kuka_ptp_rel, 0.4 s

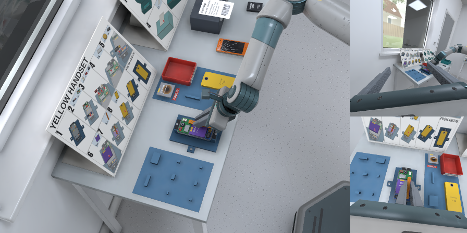R joints 99 30 -107 113 -121 75 94, 675 -116 58, 54 -3 -84, -6 -100 0, 11. L joints 4 45 52 118 -68 79 -12, 471 464 288, 72 -69 -7, -66 -71 27, 128. Torso joints 598. Base. Camera 444 546 1407, 20 -43 -88, -96 -26 -10

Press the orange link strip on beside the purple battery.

R: PTP_REL {A1 -0.57, A2 0.01, A3 -0.14, A4 -0.11, A5 -0.59, A6 -0.17, A7 0.14}
R: GRIP(5.2)
L: PTP_REL {A1 0.07, A2 0.06, A3 -0.18, A4 -0.07, A5 -0.08, A6 -0.07, A7 0.00}
